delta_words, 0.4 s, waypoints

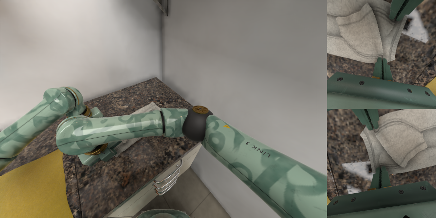R -201 427 175, -2 98 19, 71 -12 70, 3. L -277 428 260, 13 99 3, -71 11 -70, 2. Base. Head 0 46. Camera 856, 0 72 70, 100 0 0

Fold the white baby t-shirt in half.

R right 4 up 19 away 4 tipnear 1 tipright 1 close 2 L right 3 up 17 away 4 tipnear 1 open 1 B500500500 E500500
